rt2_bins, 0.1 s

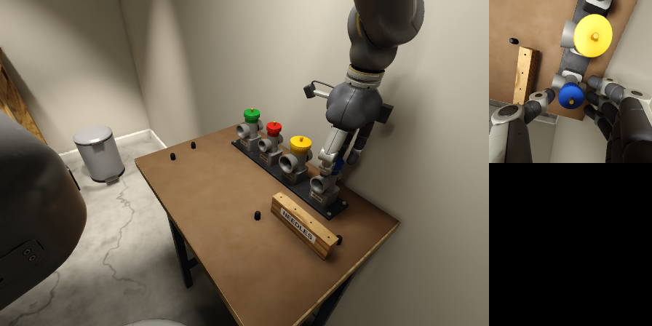R 600 -195 135, 2 3 -100, 100 -4 2, 55, tips 0 -40 176, 30 38 178, 0 38 178, -30 38 178. Camera 118 -279 458, 65 45 -61, 58 -81 3

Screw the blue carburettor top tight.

0 128 128 128 129 127 173 163 128 128 128 128 128 128 128 128 128 128 128 128
